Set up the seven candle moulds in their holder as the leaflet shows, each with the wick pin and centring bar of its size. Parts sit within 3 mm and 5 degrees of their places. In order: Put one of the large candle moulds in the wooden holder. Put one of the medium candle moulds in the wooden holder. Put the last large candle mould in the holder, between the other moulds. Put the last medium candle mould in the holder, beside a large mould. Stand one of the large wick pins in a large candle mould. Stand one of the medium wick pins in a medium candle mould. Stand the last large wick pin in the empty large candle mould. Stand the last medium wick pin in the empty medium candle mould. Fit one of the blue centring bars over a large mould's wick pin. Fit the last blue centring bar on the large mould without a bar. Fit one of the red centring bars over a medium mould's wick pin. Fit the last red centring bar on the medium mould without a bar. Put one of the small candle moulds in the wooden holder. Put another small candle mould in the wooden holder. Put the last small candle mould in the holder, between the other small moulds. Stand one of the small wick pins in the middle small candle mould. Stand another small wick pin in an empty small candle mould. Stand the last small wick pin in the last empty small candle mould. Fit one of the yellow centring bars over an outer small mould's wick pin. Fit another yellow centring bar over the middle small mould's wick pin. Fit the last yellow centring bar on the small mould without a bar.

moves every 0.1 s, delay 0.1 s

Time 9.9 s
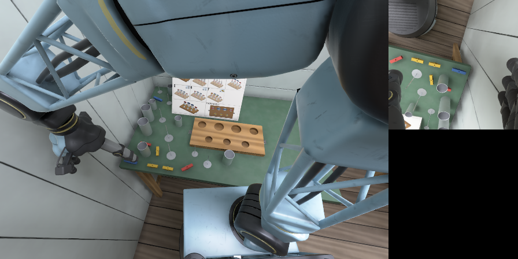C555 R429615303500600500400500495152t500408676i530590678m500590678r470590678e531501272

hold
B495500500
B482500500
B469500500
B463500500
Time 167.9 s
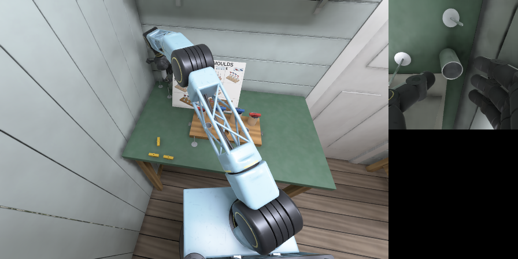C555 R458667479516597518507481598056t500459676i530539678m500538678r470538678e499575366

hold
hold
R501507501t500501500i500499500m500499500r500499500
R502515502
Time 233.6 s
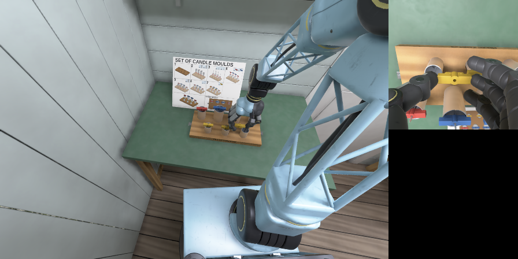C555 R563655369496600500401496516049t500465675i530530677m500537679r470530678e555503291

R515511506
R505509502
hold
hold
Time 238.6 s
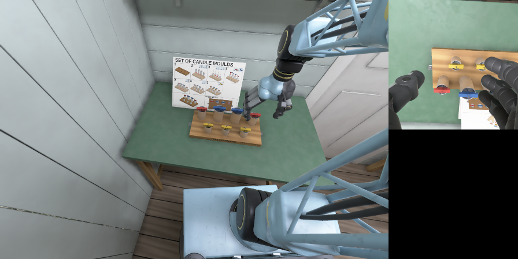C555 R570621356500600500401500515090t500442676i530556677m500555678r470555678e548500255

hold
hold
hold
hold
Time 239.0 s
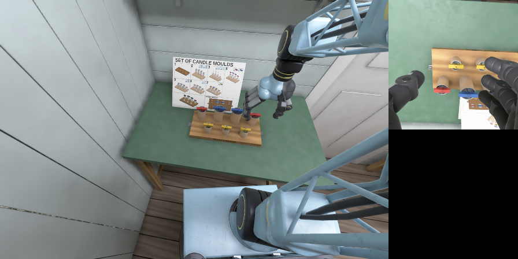C555 R570621356500600500401500515090t500442676i530556677m500555678r470555678e548500255

hold
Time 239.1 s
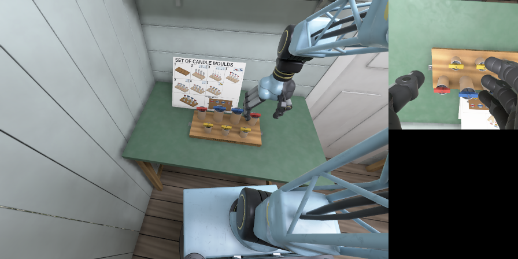C555 R570621356500600500401500515090t500442676i530556677m500555678r470555678e548500255

hold
hold
hold
hold
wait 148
done
